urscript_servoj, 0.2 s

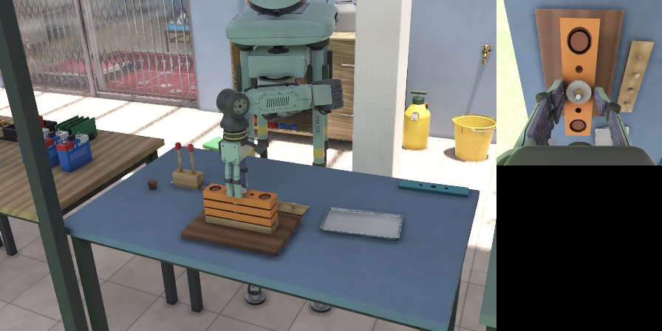R joints -43 109 83 85 -108 -98 57, 775 -20 144, 0 0 -100, -98 21 0, 50. Torso joints 590. Base. Camera 2087 331 826, -88 -22 -42, -21 98 -6
servoj([-0.7461, 1.8960, 1.4501, 1.4804, -1.8880, -1.7157, 1.0033])
rq_move(149)
set_torso([0.590])
set_base([0.000, 0.000, 0.0000])

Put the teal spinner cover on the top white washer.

servoj([-0.7447, 1.9139, 1.4255, 1.4599, -1.9014, -1.7463, 1.0109])
set_base([0.000, 0.000, -0.0003])
